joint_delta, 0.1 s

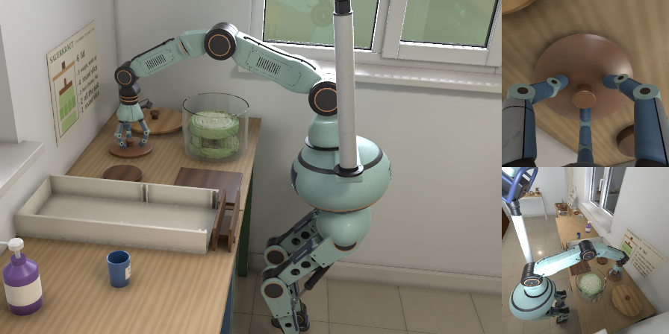R joints 3 53 58 1 59 -121, 634 -37 21, 0 0 -100, -46 89 0, 55, tips 0 -36 147, 31 18 147, -30 18 147. Torso joints 244. Base. Camera 80 1771 924, 6 -88 -47, -99 -10 5

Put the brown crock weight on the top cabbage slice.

R500500500500500500493t500506500i495497500m506497500
